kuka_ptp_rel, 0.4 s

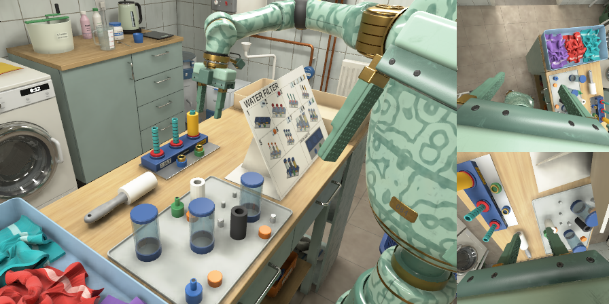R joints 94 97 -97 113 -115 86 -38, 358 -481 223, 19 10 -98, -48 87 0, 52. L joints 124 46 -93 113 127 -103 109, 466 177 443, 41 -7 -91, 13 -98 13, 110. Torso joints 418. Base. Camera 670 315 598, -37 -78 -51, -91 41 3

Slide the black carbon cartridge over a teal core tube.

R: PTP_REL {A1 -2.46, A2 -11.47, A3 1.86, A4 8.63, A5 -7.24, A6 5.64, A7 18.77}
